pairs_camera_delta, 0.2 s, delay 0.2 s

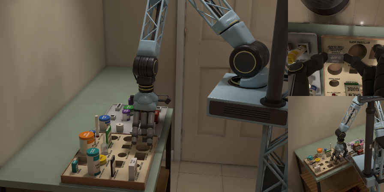R 9 144 1476, 1 94 34, -17 34 -92, 35, tips 0 -31 175, 30 98 175, 0 27 178, -30 106 172. Camera 717, -1 -94 -34

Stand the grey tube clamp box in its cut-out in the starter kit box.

position x=+1 y=+9 z=+4 grip=-15 thumb thumb_x=+0 thumb_y=+9 thumb_z=-2 index index_x=+0 index_y=+0 index_z=+0 middle middle_x=+0 middle_y=-14 middle_z=-4 ring ring_x=+0 ring_y=+2 ring_z=-1
